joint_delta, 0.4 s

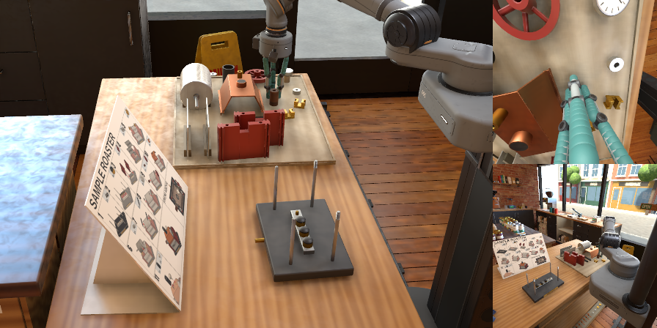R joints 29 28 71 60 -15 59 -14, 455 -483 27, 0 1 -100, -87 -50 -1, 21. Torso joints 867. Base. Camera 740 1237 877, -10 -83 -54, -99 11 2

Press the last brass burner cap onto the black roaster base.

R497504471516495515495491
